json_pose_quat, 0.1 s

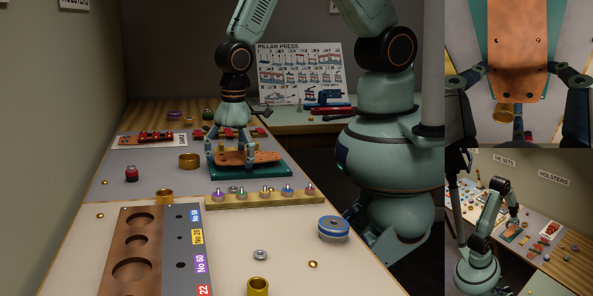R 364 184 38, 0 0 -100, 27 96 0, 101, tips 0 -62 147, 52 28 147, -48 26 147. Base. Camera 271 1074 379, 13 -93 -33, -99 -13 0
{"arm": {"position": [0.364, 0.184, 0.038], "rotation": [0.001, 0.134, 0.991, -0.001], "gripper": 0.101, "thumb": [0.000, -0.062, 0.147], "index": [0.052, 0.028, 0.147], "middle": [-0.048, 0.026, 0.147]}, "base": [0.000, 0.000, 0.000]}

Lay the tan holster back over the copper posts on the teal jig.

{"arm": {"position": [0.363, 0.184, 0.034], "gripper": 0.086, "thumb": [0.000, -0.052, 0.147], "index": [0.042, 0.019, 0.147], "middle": [-0.041, 0.020, 0.147]}}
